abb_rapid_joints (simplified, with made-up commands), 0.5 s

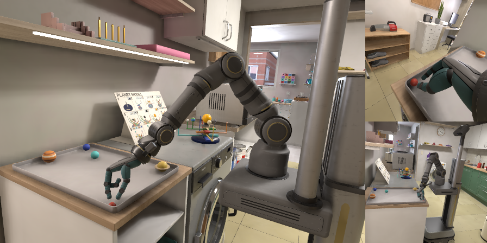R joints -24 34 23 108 -23 -5 49, 395 418 33, -21 47 -86, 91 41 0, 4, tips 13 27 104, 14 50 106, 6 36 60. Torso joints 525. Base. Camera -19 821 348, 46 -87 -18, -88 -48 5
MoveAbsJ [-24.3,33.9,23.3,107.7,-23.2,-4.7,48.8], v10, fine, tool0;
g_MoveTo 3.7;
Set_thumb [13.0,27.0,104.4];
Set_index [13.5,50.2,105.7];
Set_middle [5.6,36.3,60.1];
Set_torso [525.1];
Set_base [0.0,0.0,0.0];

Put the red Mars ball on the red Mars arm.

MoveAbsJ [-70.4,31.9,-20.7,102.0,-11.6,9.4,59.0], v400, fine, tool0;
g_MoveTo 18.0;
Set_thumb [12.9,17.7,104.1];
Set_index [13.2,60.4,105.4];
Set_middle [5.6,36.4,62.5];
Set_base [0.0,-0.2,0.0];
